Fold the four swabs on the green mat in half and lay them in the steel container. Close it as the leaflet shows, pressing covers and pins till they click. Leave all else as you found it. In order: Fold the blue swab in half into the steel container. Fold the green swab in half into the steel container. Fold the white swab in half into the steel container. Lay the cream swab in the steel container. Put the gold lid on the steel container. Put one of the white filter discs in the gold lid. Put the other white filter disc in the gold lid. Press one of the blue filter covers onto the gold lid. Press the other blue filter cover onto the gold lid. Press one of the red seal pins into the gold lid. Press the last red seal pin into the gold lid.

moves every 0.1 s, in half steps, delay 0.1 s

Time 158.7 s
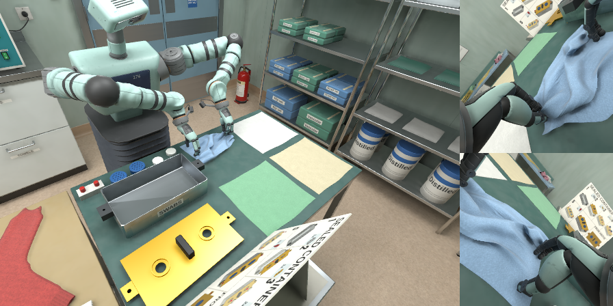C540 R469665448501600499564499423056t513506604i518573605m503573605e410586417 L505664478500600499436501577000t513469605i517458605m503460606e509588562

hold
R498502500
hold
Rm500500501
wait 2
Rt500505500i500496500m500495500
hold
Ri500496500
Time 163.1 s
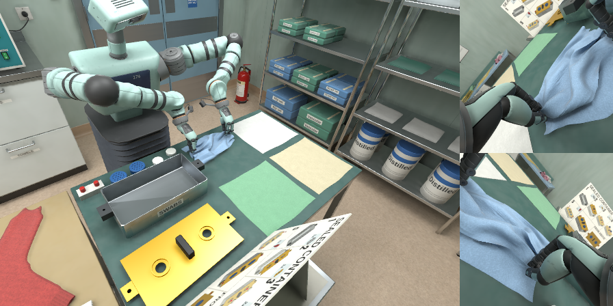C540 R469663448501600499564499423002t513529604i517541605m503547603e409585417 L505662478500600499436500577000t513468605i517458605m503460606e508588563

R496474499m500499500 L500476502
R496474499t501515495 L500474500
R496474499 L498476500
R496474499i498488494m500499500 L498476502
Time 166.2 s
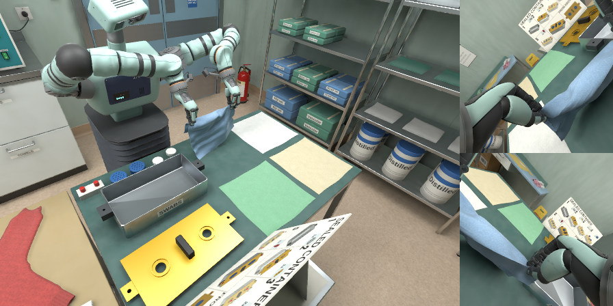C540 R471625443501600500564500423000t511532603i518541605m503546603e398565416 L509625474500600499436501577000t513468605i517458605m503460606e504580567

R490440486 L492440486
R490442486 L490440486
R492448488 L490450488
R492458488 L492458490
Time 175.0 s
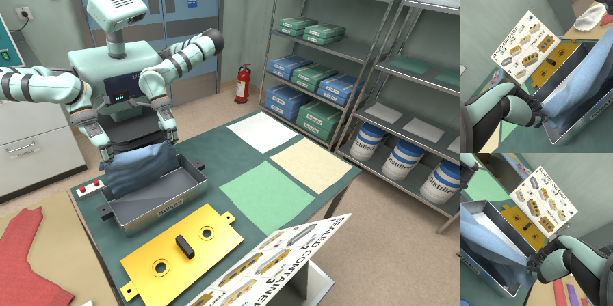C540 R419622381501600500565499424000t511532603i518541605m503545603e329574395 L456630413501600499435501576000t513468605i517458605m503460606e487568489

R515518484496500497500 L517520485496500497500
R517518485496500497500 L517518485496500497500
R517518487496500497500 L517518485494500497500
R515520486497500495500 L517520485494500497500
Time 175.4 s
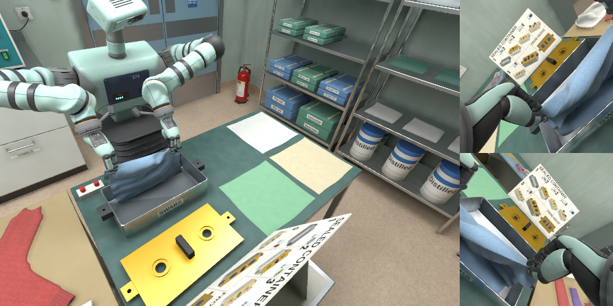C540 R423628377502600498565497424000t511532603i518541605m503545603e331576393 L460635409503600497435504576000t513468605i517458605m503460606e487572486

R515520484495500495500 L515520486494500497500
R515522484 L515522486495500495500
R515520486496500497500 L515520486495500495500
R515520486496500497500 L515520486494500497500
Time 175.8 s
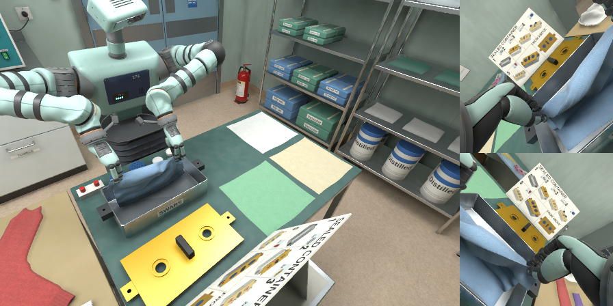C540 R426633373505600495565493424000t511532603i518541605m503545603e334579391 L463640405506600494435508576000t513468605i517458605m503460606e488577484

R515520486496500497500 L515520486494500497500
R512518488496500497500 L512518488495500495500
R512514492496500497500 L510514492
R507508493 L507508495496500497500
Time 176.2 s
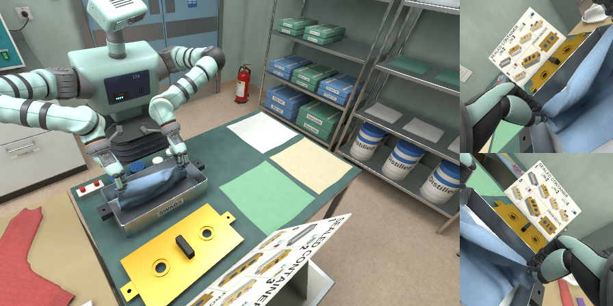C540 R429638369507600493565490425000t511532603i518541605m503545603e337581390 L466645401509599490435513575000t513468605i517458605m503460606e488581483

R505504497 L507506497
hold
hold
hold
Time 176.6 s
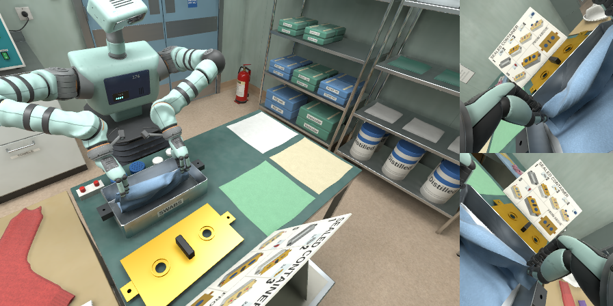C540 R431640368507599492565489424000t511532603i518541605m503545603e339583389 L468647400510599489436515575000t513468605i517458605m503460606e488583482

hold
R499502506 L497496506
R497508508 L496496510
R494516511 L494496513502500502500
R492520513 L491496515
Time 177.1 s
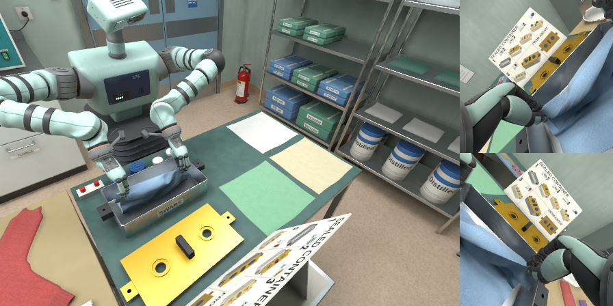C540 R430641368507599492565489425000t511532603i518541605m503545603e338583389 L467647400510599489436515575000t513468605i517458605m503460606e488583482

R492520513502500500500 L489496516
R491520515502500502500 L491494517502500502500
R492516513 L494494513
R496510510 L494496511502500500500
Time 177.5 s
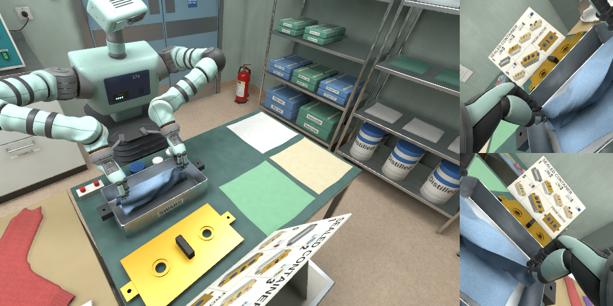C540 R428647371507600493565490424000t511532603i518541605m503545603e338585389 L465647403508599490435513575000t513468605i517458605m503460606e489582483

R499504506
hold
hold
hold
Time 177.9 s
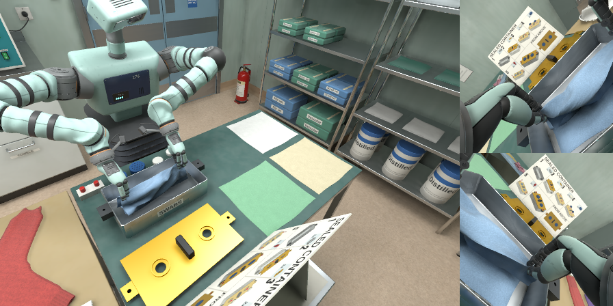C540 R428649372507600493565490424000t511532603i518541605m503545603e338586388 L464647404508599491435512575000t513468605i517458605m503460606e489581483

R502498498 L504500501498500500500
R505502495498500498500 L507502495
R510506492495500495500 L512506490496500497500
R512506488493500495500e513506496 L512510488495500495500
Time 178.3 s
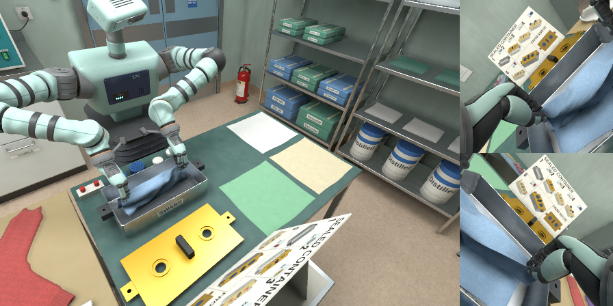C540 R429650371508599492565489425000t511532603i518541605m503545603e338586388 L466648403508599490435513575000t513468605i517458605m503460606e489582483

R514506488493500495500 L515510486495500495500
R514506488493500495500 L515510486493500495500
R512508490493500495500 L512512488
R510512490495500495500 L512514490494500497500
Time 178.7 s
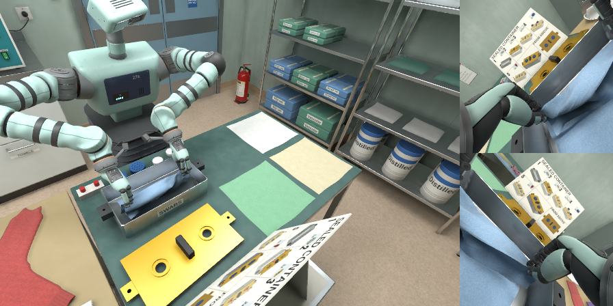C540 R432652367512598487564482425000t511532603i518541605m503545603e340588387 L469651399512598486436518575000t513468605i517458605m503460606e489585482

R510514492495500495500 L512514490495500495500e495516491
R510514492 L510516490494500497500e493512491
R509516493496500497500 L510518492496500497500e495518491
R509516493495500495500 L509520493496500497500
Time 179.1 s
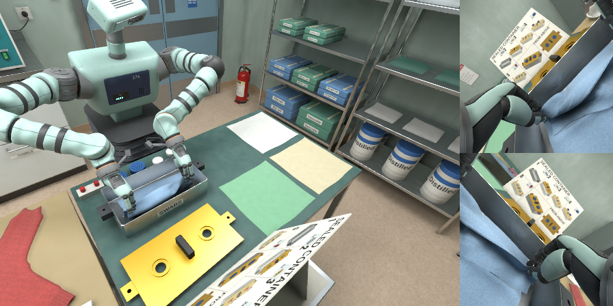C540 R434656364514598484564478426000t511532603i518541605m503545603e342591387 L471655396515597483437523574000t513468605i517458605m503460606e488588480

R507516493 L512518492496500497500
R507514493496500497500 L510516492496500497500
R507512495496500497500 L507514495496500497500
R504508499 L505510497496500497500
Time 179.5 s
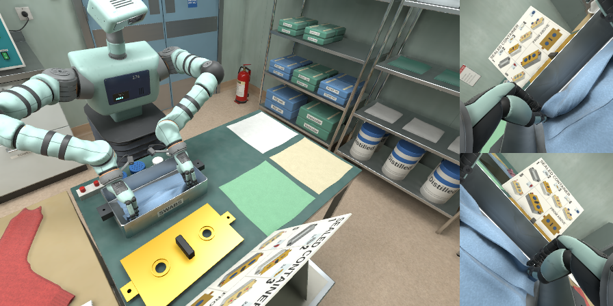C540 R436660362517597481563475427000t511532603i518541605m503545603e344594386 L474660394517597481437525573000t513468605i517458605m503460606e488592479

hold
R500498502
R500496502
hold
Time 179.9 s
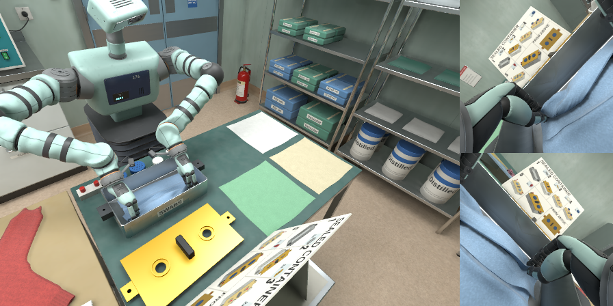C540 R436661362517597481563474427000t511532603i518541605m503545603e345596386 L474661393517596480437527573000t513468605i517458605m503460606e487594478

hold
hold
hold
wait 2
R499498506502500502500 L499498506502500502500
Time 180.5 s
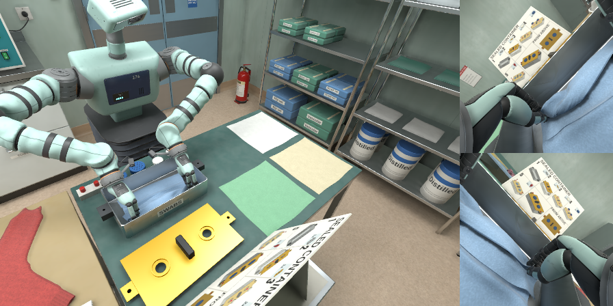C540 R436661362517597481563474427000t511532603i518541605m503545603e345596386 L474661393517596480437527573000t513468605i517458605m503460606e487594478

R497500508503500505500 L497500508505500505500
R494500511507500505500 L494502509507500505500
R492500513509500508500 L494502511509500508500
R489500514510500510500 L494500511509500508500
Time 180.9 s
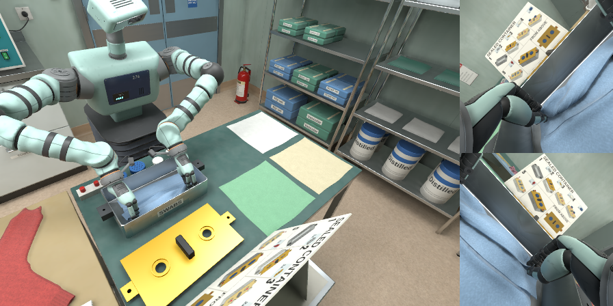C540 R435662363514598485564479426000t511532603i518541605m503545603e345595386 L473662394514598484436521574000t513468605i517458605m503460606e487594478

R489498514510500510500 L494500509509500508500
R491498515511500508500 L494498509509500508500
R491498515509500508500 L494498509509500508500
R492496513507500507500 L496498510507500507500
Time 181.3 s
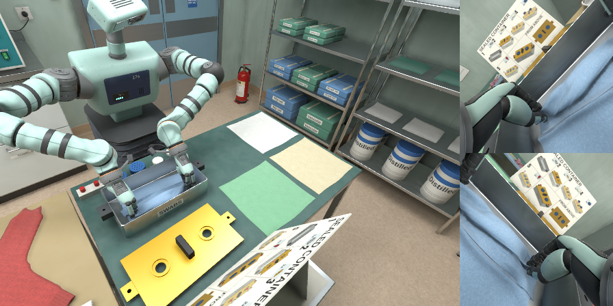C540 R433662366507599493565490424000t511532603i518541605m503545603e345593386 L472662396508599491435512575000t513468605i517458605m503460606e488593479

R494496509507500505500 L497498508505500505500
R497496506504500503500
hold
hold
